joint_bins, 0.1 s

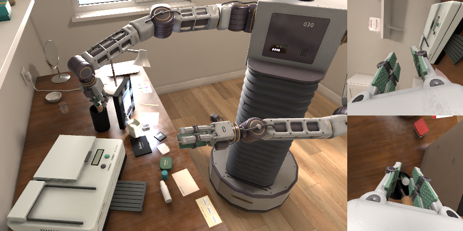R joints 96 58 -122 39 101 -91 144, 531 -740 150, -33 -9 -94, -25 97 0, 30. L joints 51 7 -64 76 -10 -5 -9, 704 -236 275, 61 -79 5, -29 -29 -91, 38. Torso joints 329. Camera 1173 -44 801, -68 -33 -65, -43 90 -1

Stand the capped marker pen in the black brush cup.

129 128 128 128 128 127 128 68 126 127 129 132 130 119 130 110 128
